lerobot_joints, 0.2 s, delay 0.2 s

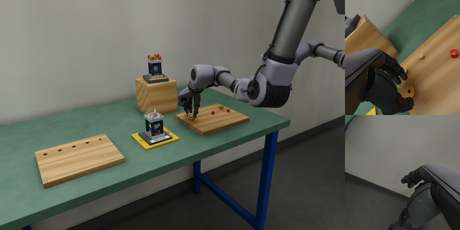R joints 20 0 75 163 55 -172, 612 -203 945, 5 -22 -97, 99 -12 7, 96, tips 15 -12 123, 26 105 124, 5 106 125, -16 106 122, -40 102 103. L joints 3 9 87 4 -53 9, 499 347 909, 0 1 -100, -99 -13 0, 35, tips 15 -22 124, 23 -72 125, 5 -72 125, -11 -40 66, -27 -38 60. Torso joints 644. Base. Camera -517 721 1365, 88 -25 -40, -28 -96 -3
{"right_j1.pos": 20.0, "right_j2.pos": 0.0, "right_j3.pos": 74.9, "right_j4.pos": 162.8, "right_j5.pos": 55.5, "right_j6.pos": -172.3, "right_grip.pos": 100, "right_thumb_x.pos": 15.0, "right_thumb_y.pos": -12.1, "right_thumb_z.pos": 123.1, "right_index_x.pos": 25.9, "right_index_y.pos": 105.4, "right_index_z.pos": 124.4, "right_middle_x.pos": 5.0, "right_middle_y.pos": 106.3, "right_middle_z.pos": 125.3, "right_ring_x.pos": -16.1, "right_ring_y.pos": 106.2, "right_ring_z.pos": 121.7, "right_little_x.pos": -39.7, "right_little_y.pos": 102.0, "right_little_z.pos": 103.2, "left_j1.pos": 2.7, "left_j2.pos": 9.1, "left_j3.pos": 87.1, "left_j4.pos": 3.6, "left_j5.pos": -53.4, "left_j6.pos": 8.6, "left_grip.pos": 37, "left_thumb_x.pos": 14.9, "left_thumb_y.pos": -21.9, "left_thumb_z.pos": 124.1, "left_index_x.pos": 22.8, "left_index_y.pos": -72.2, "left_index_z.pos": 125.3, "left_middle_x.pos": 5.0, "left_middle_y.pos": -71.9, "left_middle_z.pos": 125.0, "left_ring_x.pos": -11.3, "left_ring_y.pos": -40.2, "left_ring_z.pos": 66.4, "left_little_x.pos": -27.0, "left_little_y.pos": -37.6, "left_little_z.pos": 60.1, "t1.pos": 644.2, "forward.pos": 0.0, "left.pos": 0.0, "turn_left.pos": 0.0}

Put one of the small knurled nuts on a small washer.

{"right_j1.pos": 20.0, "right_j2.pos": 0.0, "right_j3.pos": 74.9, "right_j4.pos": 162.8, "right_j5.pos": 55.5, "right_j6.pos": -172.3, "right_grip.pos": 100, "right_thumb_x.pos": 15.0, "right_thumb_y.pos": -12.0, "right_thumb_z.pos": 123.1, "right_index_x.pos": 25.9, "right_index_y.pos": 105.4, "right_index_z.pos": 124.4, "right_middle_x.pos": 5.0, "right_middle_y.pos": 106.3, "right_middle_z.pos": 125.3, "right_ring_x.pos": -16.1, "right_ring_y.pos": 106.2, "right_ring_z.pos": 121.8, "right_little_x.pos": -39.7, "right_little_y.pos": 102.0, "right_little_z.pos": 103.2, "left_j1.pos": 3.2, "left_j2.pos": 8.6, "left_j3.pos": 82.6, "left_j4.pos": 3.3, "left_j5.pos": -49.4, "left_j6.pos": 8.3, "left_grip.pos": 36, "left_thumb_x.pos": 15.0, "left_thumb_y.pos": -21.8, "left_thumb_z.pos": 124.1, "left_index_x.pos": 23.0, "left_index_y.pos": -71.5, "left_index_z.pos": 125.3, "left_middle_x.pos": 5.0, "left_middle_y.pos": -71.8, "left_middle_z.pos": 125.0, "left_ring_x.pos": -11.3, "left_ring_y.pos": -39.8, "left_ring_z.pos": 65.9, "left_little_x.pos": -27.1, "left_little_y.pos": -37.6, "left_little_z.pos": 59.5, "t1.pos": 644.2, "forward.pos": 0.0, "left.pos": 0.0, "turn_left.pos": 0.0}
